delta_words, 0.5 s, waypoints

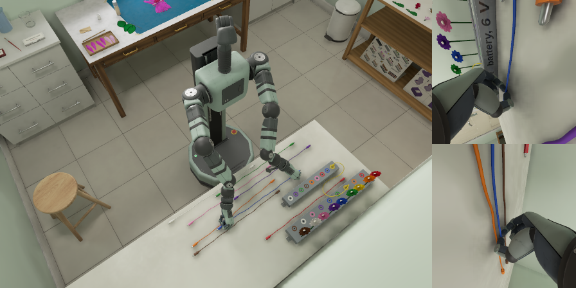R -9 1567 419, -53 76 -38, 58 0 -82, 0, tips 14 29 91, 16 43 92, 5 37 56, -8 34 50. L 412 1568 716, 53 76 38, -58 -1 81, 0, tips 14 -31 91, 16 -46 91, 5 -36 56, -8 -34 51. Base. Camera 1570, -2 86 50, 100 3 0

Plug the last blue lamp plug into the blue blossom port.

R right 3 up 16 away 2 tipright 1 open 1t502508496i501493495m500500498r500501497 L left 3 up 15 near 2 tipnear 1 ccw 1 tipleft 1 open 1t501493497i501507497m500499497r500499497 B500500500
